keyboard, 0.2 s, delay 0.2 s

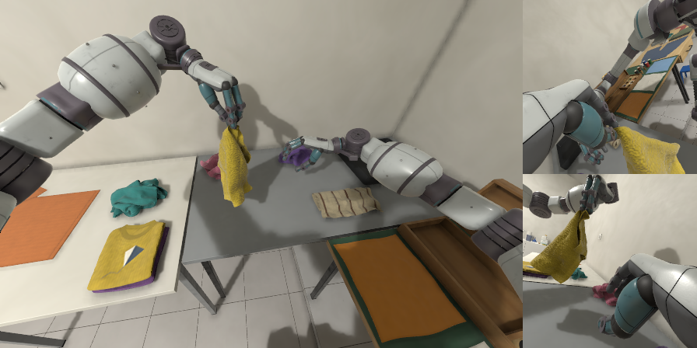R 130 453 575, -64 77 -8, -74 -57 35, 50, tips 21 23 153, 30 93 155, 6 93 155. L -85 226 479, 29 95 -12, -86 31 40, 0, tips 21 -49 153, 32 -65 156, 7 -55 151. Base. Head -10 42. Camera 1416, 0 67 74, 100 0 0

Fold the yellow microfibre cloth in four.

R> a14 f3 s10 k5 e4 l1
